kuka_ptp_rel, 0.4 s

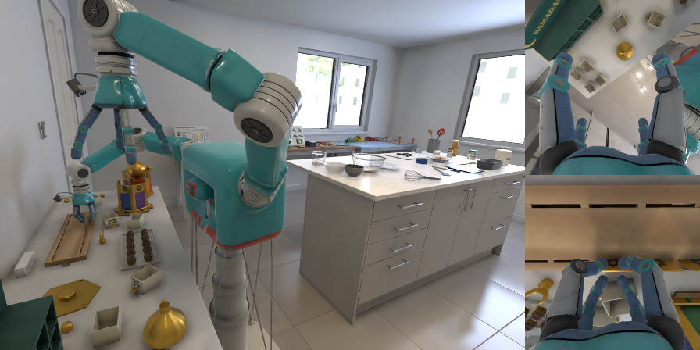R joints 80 77 -96 89 -80 66 -13, 476 -447 56, -1 0 -100, -78 -62 1, 23, tips 0 -18 123, 20 0 123, 0 19 123, -19 0 123. L joints 138 77 -95 88 -50 114 -47, 378 317 483, 0 0 -100, 0 -100 0, 126, tips 0 73 123, 73 0 123, 0 -73 123, -73 0 123. Torso joints 416. Base. Camera 433 845 577, -54 -80 -27, -83 55 4

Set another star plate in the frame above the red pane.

R: PTP_REL {A1 -0.75, A2 -0.48, A3 -0.12, A4 -0.32, A5 -0.33, A6 -0.79, A7 0.06}
R: GRIP(8.2)
R: SET_thumb({thumb_x 0.0, thumb_y 6.1, thumb_z 0.1})
R: SET_index({index_x -5.3, index_y 0.0, index_z 0.1})
R: SET_middle({middle_x 0.0, middle_y -5.8, middle_z 0.1})
R: SET_ring({ring_x 5.2, ring_y 0.0, ring_z 0.1})
